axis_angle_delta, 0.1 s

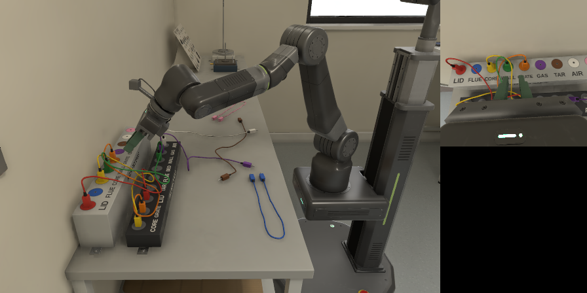R 727 279 168, 66 0 -75, 1 -100 1, 22. Base. Camera 494 1053 567, -1 -89 -46, -100 1 0

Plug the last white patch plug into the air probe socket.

position: -3.7 -3.4 0.2; rotation: -0.19 0.95 0.23 9.0
base: 0.0 0.0 0.0
